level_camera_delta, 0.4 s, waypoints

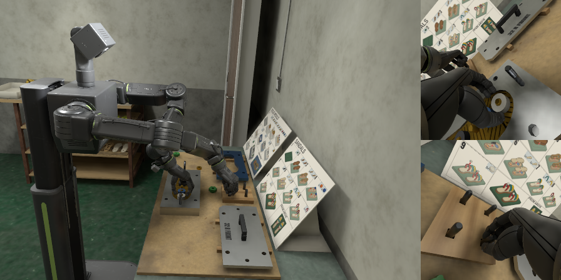R 119 667 1133, -2 100 0, 94 2 -34, 3, tips 13 32 104, 21 49 105, 5 46 105, -8 34 52, -17 34 47. L -77 647 1078, 2 100 -1, -100 2 7, 35, tips 12 -16 104, 20 -64 105, 5 -63 105, -8 -34 55, -18 -33 50. Base. Camera 714, 2 36 93, 100 -6 0

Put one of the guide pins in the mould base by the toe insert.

R495478498500500500497t500510496i498492498m500495498r500500497l500500498 L516453581500504501499t500500500i500501500m500500500r500500499l500500500 B500500500
